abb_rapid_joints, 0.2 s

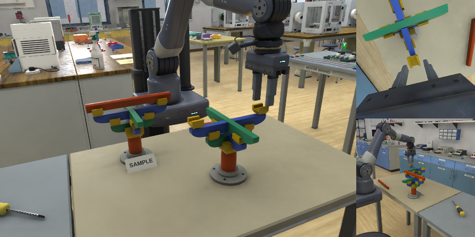R joints -10 41 61 0 78 100, 590 94 206, -1 0 -100, -100 0 1, 42. Torso joints 482. Base. Camera 1136 -363 435, -86 34 -38, 38 92 -4
MoveAbsJ [-10.1,41.1,61.2,-0.1,78.1,100.3], vmax, fine, tool0;
g_MoveTo 42.4;
Set_torso [482.2];
Set_base [0.0,0.0,0.0];

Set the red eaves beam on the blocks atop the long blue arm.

MoveAbsJ [-12.9,38.5,64.2,0.0,77.8,103.4], vmax, fine, tool0;
